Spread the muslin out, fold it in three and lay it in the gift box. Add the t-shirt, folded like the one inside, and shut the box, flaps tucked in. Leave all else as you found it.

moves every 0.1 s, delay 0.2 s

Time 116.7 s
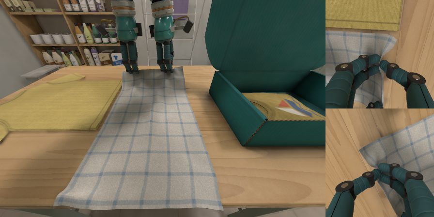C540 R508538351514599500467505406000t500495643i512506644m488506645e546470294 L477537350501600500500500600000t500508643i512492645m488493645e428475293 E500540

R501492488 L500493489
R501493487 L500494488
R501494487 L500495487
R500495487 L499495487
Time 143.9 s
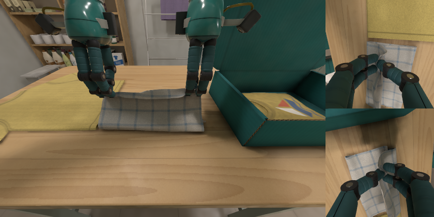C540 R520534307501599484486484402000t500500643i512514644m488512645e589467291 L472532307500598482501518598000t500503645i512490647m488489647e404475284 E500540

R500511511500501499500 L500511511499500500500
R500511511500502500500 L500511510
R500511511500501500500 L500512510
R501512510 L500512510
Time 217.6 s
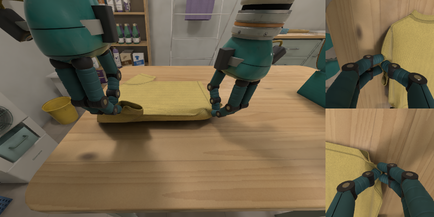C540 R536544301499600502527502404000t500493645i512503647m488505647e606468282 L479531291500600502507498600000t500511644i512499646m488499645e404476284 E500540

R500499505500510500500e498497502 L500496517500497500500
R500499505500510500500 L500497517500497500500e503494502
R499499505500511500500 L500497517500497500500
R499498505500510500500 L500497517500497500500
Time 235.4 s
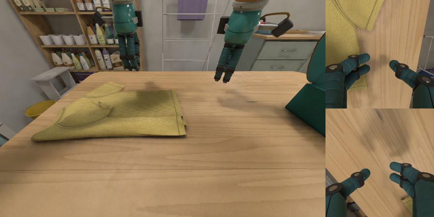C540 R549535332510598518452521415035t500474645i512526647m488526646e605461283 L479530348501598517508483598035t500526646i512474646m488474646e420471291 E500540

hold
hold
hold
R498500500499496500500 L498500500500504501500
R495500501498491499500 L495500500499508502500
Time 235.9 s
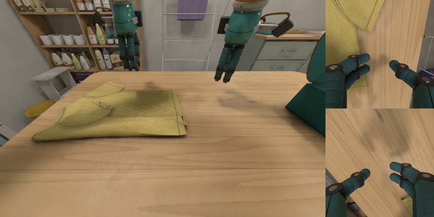C540 R549535332510598518452521415035t500474645i512526647m488526646e605461283 L479530347501598517508483598035t500526646i512474646m488474646e420471291 E500540

R492500501498487499500 L493500501499512502500
R491500501498483498500 L491500501499515502500
R491500501498482498500 L490500501499516503500
R491500501497482499500 L491500501499516503500
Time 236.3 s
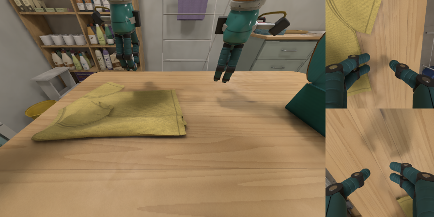C540 R547535332509598517463519409035t500474645i512526647m488526646e603461284 L478530348501599516519484597035t500526646i512474646m488474646e419471291 E500540

R491501501497482499500 L492501501499516503500
R491501501498482498500 L491501501499516503500
R491500501498482498500 L491500501499517502500
R491500500498482499500 L491500501498517502500
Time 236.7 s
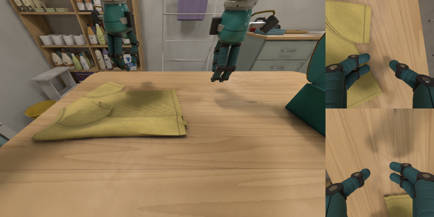C540 R543535333506599516490516402035t500474645i512526647m488526646e601462285 L474531348501599515543486589035t500526646i512474646m488474646e417470290 E500540

R491500500498482499500 L491501501498516503500
R491501501498482499500 L492501501499516503500
R491501501498481499500 L492500501499517502500
R491501501498481499500 L492501501499517502500
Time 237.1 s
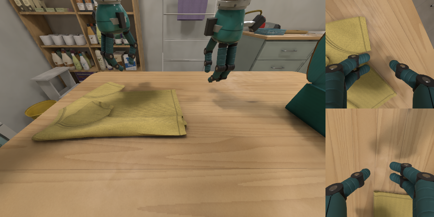C540 R539535333505599515517514402035t500474645i512526647m488526646e599462286 L470531348500599512564490576035t500526646i512474646m488474646e415470290 E500540

R491500501498482498500 L492501500499517502500
R491500501498482498500 L492501500498517502500
R492500501498482499500 L492501501498517502500
R492501501499482499500 L493501502499517502500
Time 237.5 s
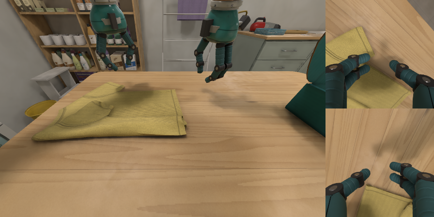C540 R535536333503599513544510411035t500474645i512526647m488526646e596462288 L466531349500599511582493557035t500526646i512474646m488474646e413469289 E500540

R491501501499482499500e493497503 L493501501499517502500
R491501501498482499500 L493501501499516501500
R492501501498482499500 L493501501499517501500
R492501500499482499500 L493501501498517502500
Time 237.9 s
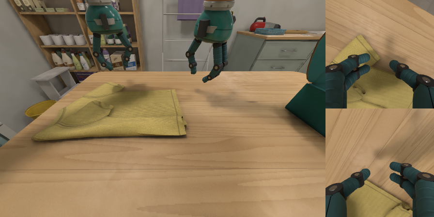C540 R531536334501599511567507426035t500474645i512526647m488526646e593462289 L463532349500600509594497534035t500526646i512474646m488474646e412469289 E500540

R492501500499482499500 L493501501498517502500
R492501501499482499500 L494501501499517501500
R492501501499482499500 L494502501499517501500
R492501501498482499500 L494503501499517501500
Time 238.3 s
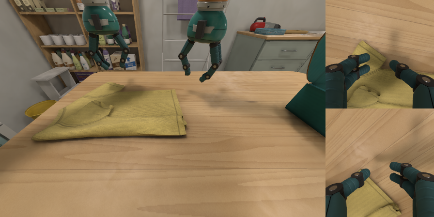C540 R528536334500600509585505447035t500474645i512526647m488526646e590462290 L460532349500600507600500509035t500526646i512474646m488474646e412469289 E500540

R492502501498482499500 L494503501499518501500
R493503501499482499500 L494503501498518501500
R492503500499481499500 L494504501498517501500
R493503501499481499500 L494504501499517501500
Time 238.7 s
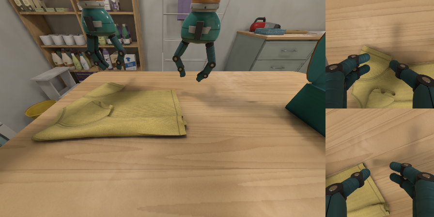C540 R524537334499600506596503472035t500474645i512526647m488526646e586463292 L457533350500600505598501482035t500526646i512474646m488474646e411469288 E500540

R492503501499482499500 L494505501499518500500
R492504501499482500500 L495505501499518500500
R493504501499482500500 L495505501499518500500
R493504500499482500500 L495506501498518501500
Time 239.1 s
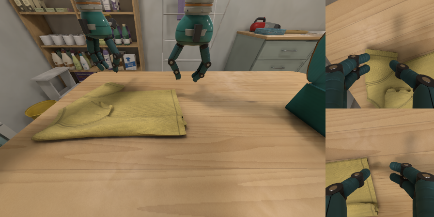C540 R521538335499600505600501500035t500474645i512526647m488526646e583464293 L455535350500600503590501457035t500526646i512474646m488474646e411470288 E500540

R492505500499482499500 L494506501498517501500
R493505501498482499500 L495506501499517500500
R493505501498482500500 L495507501499518499500
R493505501499482500500 L495507501499518500500
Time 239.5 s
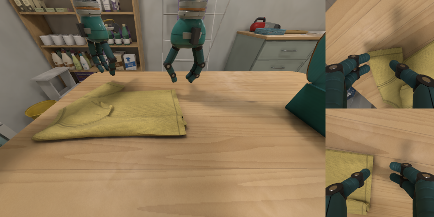C540 R517540335498600503596501527035t500474645i512526647m488526646e580466293 L453537350500600501575501434035t500526646i512474646m488474646e411471288 E500540

R493506500499481500500 L495507501499518500500
R493505500499481500500 L495506502499518500500
R493505501499482501500 L496507502498519500500
R493505501499483501500 L496507501498518499500
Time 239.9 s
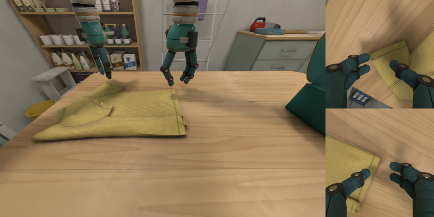C540 R514543335498600500585502553035t500474645i512526647m488526646e576468294 L450540351501600499555499416035t500526646i512474646m488474646e411472288 E500540

R495505501499487500500 L497506501499513499500
R497503500499492500500 L498503501500508500500
R499501500500496500500 L499501500500504500500
R500500500
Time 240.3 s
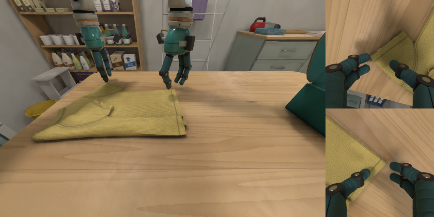C540 R512545335498600498570503572035t500474645i512526647m488526646e572470294 L449543352501600497532497405035t500526646i512474646m488474646e412474288 E500540

L500500500
hold
R500501501 L500502500
R499509502 L500510501
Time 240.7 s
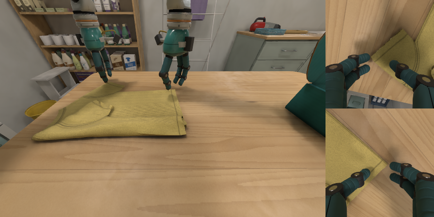C540 R511545335498600498567503574035t500474645i512526647m488526646e572470294 L448544352501600497529497404035t500526646i512474646m488474646e412474288 E500540

R498517503 L500517502
R499514502 L500513502
L500504502
R500500500
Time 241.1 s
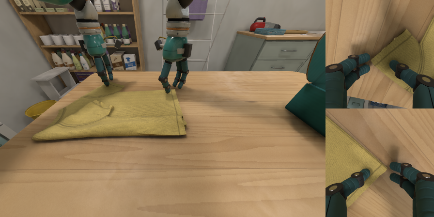C540 R511550336498600498567503574035t500474645i512526647m488526646e571472294 L448548352501600496529496404035t500526646i512474646m488474646e414476289 E500540

hold
hold
R500502500 L500502500
R500503500 L500503500
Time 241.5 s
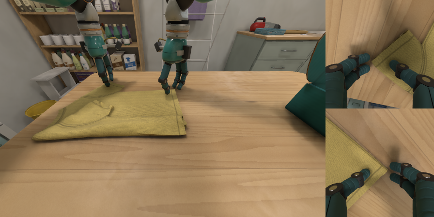C540 R511550336498600498567503574035t500474645i512526647m488526646e570473294 L448549352501600497529497404035t500526646i512474646m488474646e414476289 E500540

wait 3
R500501501
hold
R500501500
hold
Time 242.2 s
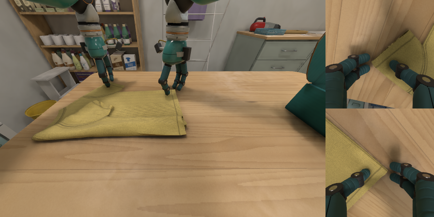C540 R511551336498600498567503574035t500474645i512526647m488526646e570473294 L448549352501600497529497404035t500526646i512474646m488474646e414477289 E500540

Lt500501500i500500501
hold
hold
Rt500499500i500499500m500499500
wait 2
R499501499t500505500i500495500m500495500 L500502498t500495500i500505500m500504500
R498501498 L501502497
R498501498i500495500m500495500 L501502496t500495500i500506500m500504500
R498501498t500505500i500495500m500495500 Lt500495500i500506500m500504500
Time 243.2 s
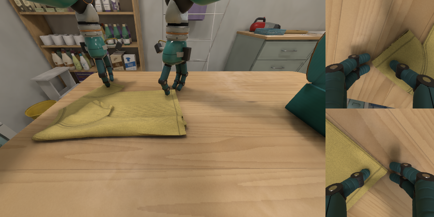C540 R511551336498600498567503574034t500474645i512525647m488525646e570473294 L448549352501600497529497404034t500526646i512475647m488475646e414477289 E500540

R498501498t500505500i500495500m500495500 L500501497t500495500i500505500m500504500
R498501498i500495500m500495500 L501501496t500495500i500505500m500504500
R499501498t500504500i500495500m500495500 L501502497t500495500i500505500m500504500
R499501498t500504500i500495500m500495500 L501501497t500495500i500505500m500504500
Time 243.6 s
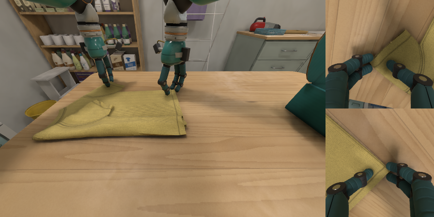C540 R510551335497600498567503574021t500480645i512519647m488519646e570473294 L449549351501600497529497404022t500520645i512481647m488480646e413477288 E500540

R498502498t500504500i500495500m500495500 L501501497t500495500i500505500m500504500
Rt500504500i500495500m500495500 L500502498t500495500i500506500m500504500
R499501499t500504500i500495500m500495500 L500501499t500496500i500506500m500504500
Rt500504501i500495500m500495500 Lt500496500i500506500m500504500
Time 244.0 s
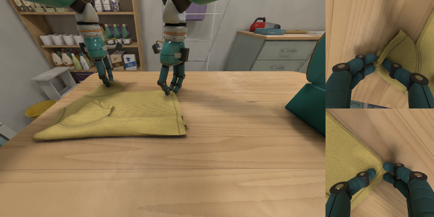C540 R509551334497600498567503574011t500485645i512513647m488513647e570473294 L449549350501600497529497404011t500514645i512487647m488484646e412476288 E500540

Rt500504501i500495500m500495500 Lt500496500i500506499m500504500
Rt500504500i500495500m500495500 Lt500496500i500506499m500504500
R501502501t500505500i500494500m500495500 Lt500495500i500506500m500504500
Rt500506500i500494500m500494500 Lt500495500m500505500
